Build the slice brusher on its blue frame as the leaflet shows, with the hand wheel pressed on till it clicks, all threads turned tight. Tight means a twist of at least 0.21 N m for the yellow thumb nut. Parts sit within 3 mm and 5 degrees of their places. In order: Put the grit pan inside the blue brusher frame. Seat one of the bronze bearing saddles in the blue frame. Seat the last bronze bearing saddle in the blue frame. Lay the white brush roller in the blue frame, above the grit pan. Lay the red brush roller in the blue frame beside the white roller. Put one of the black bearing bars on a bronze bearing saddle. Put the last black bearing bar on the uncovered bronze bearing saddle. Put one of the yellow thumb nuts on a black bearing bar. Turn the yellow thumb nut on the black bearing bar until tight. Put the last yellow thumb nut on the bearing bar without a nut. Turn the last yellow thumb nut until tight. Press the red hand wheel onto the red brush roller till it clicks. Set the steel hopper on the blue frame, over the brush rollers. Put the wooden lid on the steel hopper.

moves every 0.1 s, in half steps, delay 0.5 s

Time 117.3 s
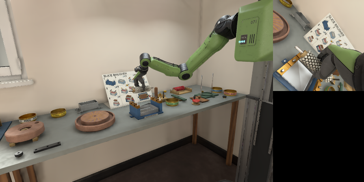C514 R508563517524597505445509583037t515520624i524572625m506572625r490544555e580534509

R499498498500500500500
hold
hold
hold
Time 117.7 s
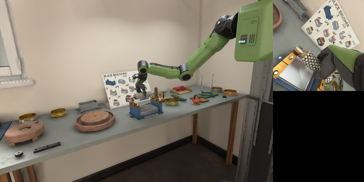C514 R510573520530595501454514588037t515520624i524572625m506572625r490544555e580535508

R501500498499500498500
R501504496499500496500
R499508498
R499510498499500498500
R500510500
R500510500
R500510500500500500500
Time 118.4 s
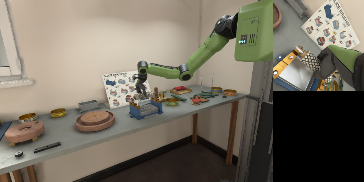C514 R510573520531595500454515588037t515520624i524572625m506572625r490544555e580535507

R501510498
R499508498
R499508498500500500500
R500508500
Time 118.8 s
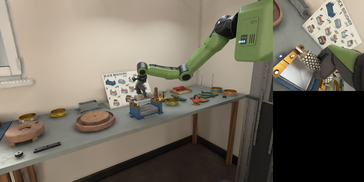C514 R510575520532595499454516587037t515520624i524572625m506572625r490544555e579535507

R500510500500500500500
R500510500
R499508498
R499508498499500498500t500521495i498489498m501492498
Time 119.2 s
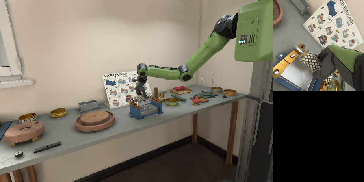C514 R510578520533595499454517587037t515520624i524572625m506572625r490544555e580536506

R500510500
R500508500
R500510500500500500500
R499510498
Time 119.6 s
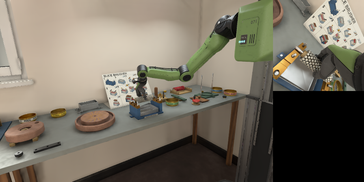C514 R510580520533595499454517587037t515520624i524572625m506572625r490544555e580536506

R499506498
hold
hold
R502502499t501510498i499494499m500495499
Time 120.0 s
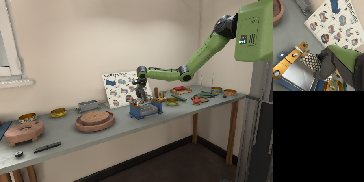C514 R510582520533594498454518587037t514520624i523572626m507573625r490544555e580537505

Rt501500500i500499500m500499500
Rt500499500i500502500m500502500
R499500498t500498500i500503500m500503500
Rt500497500i500504500m500504500
R499500498500500500500t500493500i500508500m500507500r500499503
